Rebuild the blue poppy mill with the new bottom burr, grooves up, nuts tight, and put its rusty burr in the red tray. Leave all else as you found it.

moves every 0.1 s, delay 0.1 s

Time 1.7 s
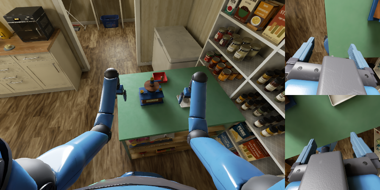C552 R575673366500600500600500493094e561638291 L455673374500600500600500493094e448639298

hold
B502496502
B507487509
L501500500 B513475517
B520464525
R506503503 B525456530
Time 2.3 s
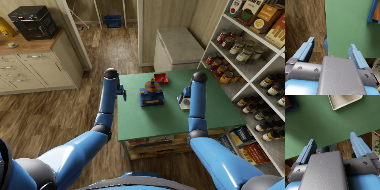C552 R576672367501600500600499493094e564638292 L456673375501600500600499493094e451639299

B528450534
B529448535
B528450534
B525456531
B521464526
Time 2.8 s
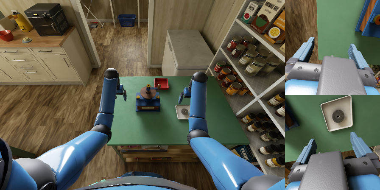C552 R575673366500600500600500493094e558638289 L454673374500600500600500493094e445639297

B515473520
B509484512
hold
hold
hold
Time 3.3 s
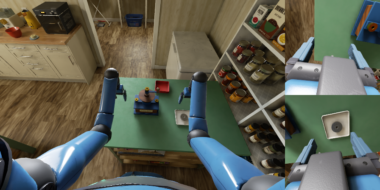C552 R575674366500600500600500493094e560638290 L454673374500600500600500493094e447639297

hold
hold
hold
R496498501502507500460 B500500500
R486493499505515500460
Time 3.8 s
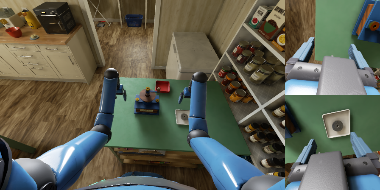C552 R574673366500600501599500489094e560638290 L454673374500600500600500493094e448639298

R472486497508526501460
R460480497511537503500
R455478499511544506462
R455478501509546509500
R455479505507547512500
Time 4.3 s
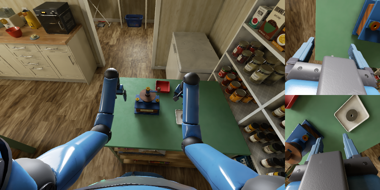C552 R554663366500598519569514429054e553643285 L455673374500600500600500493094e449639299

R455479508506548514500
R455479511504548515500
R455478514502547515500
R455479518499547515500
R456480522497547515500
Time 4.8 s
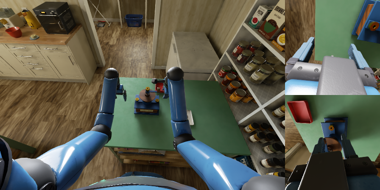C552 R532652372496596527492527404046e545640288 L455673374500600500600500493094e448639298

R458481525495548514500
R460483526492547512500
R465489523489542508500
R471497517487534504500
R484506508488520501500
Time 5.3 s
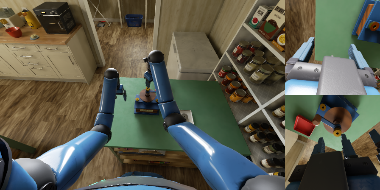C552 R510644385496599516419506442046e533624305 L455673374500600500600500493094e448639298

R496512501491508499500
R501509498495502499500
hold
hold
hold
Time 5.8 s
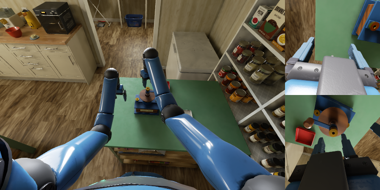C552 R507648386499600505412501452046e530616311 L455673374500600500600500493094e448639298

R500505499499499499500
R500510498498499499500
R499517497497500499500
R499522497497500499500
R500520498
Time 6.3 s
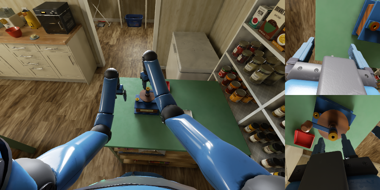C552 R507654385500600501412501452046e530616310 L455673374500600500600500493094e449639298

R500513499500500500470
R500506499
hold
hold
hold
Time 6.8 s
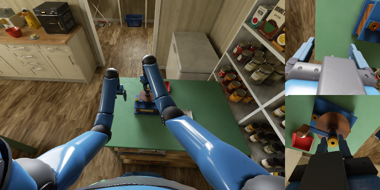C552 R507659384500600501413501452027e530617309 L455673374500600500600500493094e448639298

hold
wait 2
R500500500500475500500
R500499500500450500500
R500499500500441500500
R500499500500440500500
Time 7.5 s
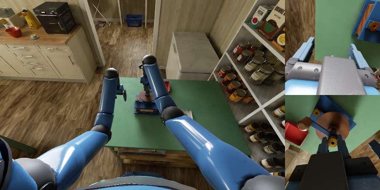C552 R507659385500600501436501423027e530617310 L455673374500600500600500493094e448639298

R500499500500441500500
R500499500500441500500
R500499500500441500500
R500499499500441500500
R500499499500441500500
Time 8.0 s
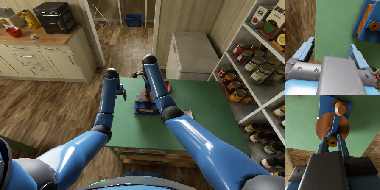C552 R507659385499600500551501414027e530617310 L455673374500600500600500493094e448639298

R500499499500441500500
R500499499500441500500
R500499499500441500500
R500499499500440500500
R500499499500440500500
